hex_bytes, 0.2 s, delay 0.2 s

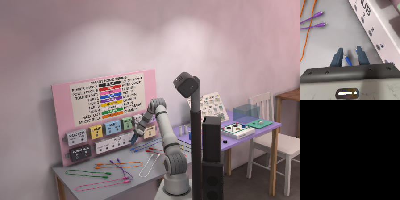R -190 850 2051, -57 81 -15, -24 1 97, 36. Base. Camera 1691, -1 25 97, 100 6 0

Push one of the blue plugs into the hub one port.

7AC82E84A8067F67EEAB4800800800
